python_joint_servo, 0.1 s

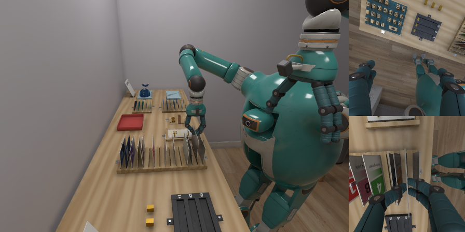R joints 117 71 -98 132 -78 71 95, 341 -165 148, -2 -1 -100, -97 26 1, 0, tips 0 -6 145, 12 7 146, -12 7 146. L joints 11 140 27 104 -36 94 -57, 329 292 406, 0 0 -100, 0 -100 0, 126, tips 0 75 145, 12 -74 147, -12 -74 147. Torso joints 465. Base. Camera 707 560 580, -31 -86 -40, -94 34 0
right.servo_j([2.042, 1.232, -1.717, 2.301, -1.355, 1.235, 1.667])
right.gripper.move(0.000)
right.move_thumb(0.000, -0.006, 0.145)
right.move_index(0.012, 0.007, 0.146)
right.move_middle(-0.012, 0.007, 0.146)
left.servo_j([0.200, 2.449, 0.475, 1.811, -0.631, 1.648, -0.995])
left.gripper.move(0.126)
left.move_thumb(0.000, 0.075, 0.145)
left.move_index(0.012, -0.074, 0.147)
left.move_middle(-0.012, -0.074, 0.147)
torso.move(0.465)
base.move(0.000, 0.000, 0.000)

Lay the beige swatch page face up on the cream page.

right.servo_j([2.149, 1.329, -1.692, 2.301, -1.219, 1.316, 1.577])
right.move_thumb(0.000, 0.008, 0.137)
right.move_index(0.012, -0.004, 0.141)
right.move_middle(-0.012, -0.003, 0.141)
left.servo_j([0.200, 2.450, 0.476, 1.811, -0.630, 1.647, -0.994])
